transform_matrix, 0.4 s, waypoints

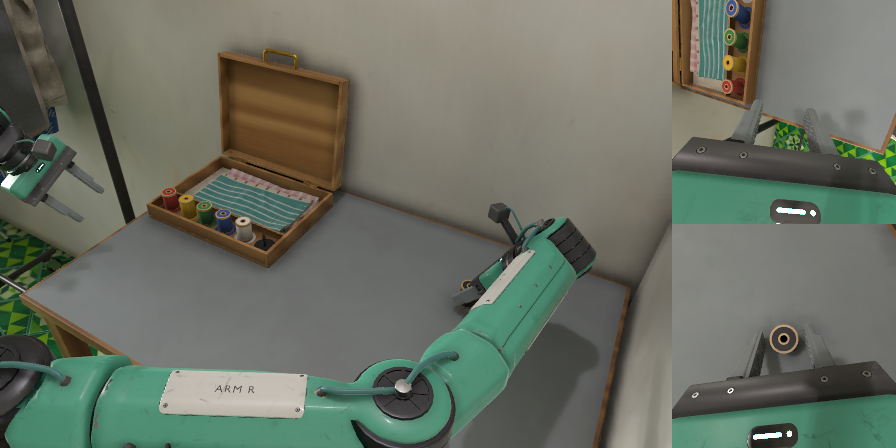R 572 -682 32, 27 52 -81, 88 -47 0, 47. L 455 -4 142, 40 -33 -86, -86 18 -47, 51. Base. Camera -118 -672 676, 75 26 -61, 33 -95 0
right matrix: 0.379 0.885 0.272 0.572 0.716 -0.466 0.520 -0.682 0.587 -0.002 -0.810 0.032; gripper: 0.047
left matrix: -0.313 -0.863 0.396 0.455 -0.925 0.182 -0.333 -0.004 0.216 -0.470 -0.856 0.142; gripper: 0.051
base: 0.000 0.000 0.000

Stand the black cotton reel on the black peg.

right matrix: 0.379 0.885 0.271 0.572 0.716 -0.466 0.520 -0.681 0.587 -0.003 -0.810 0.032; gripper: 0.040
base: 0.000 0.000 0.001
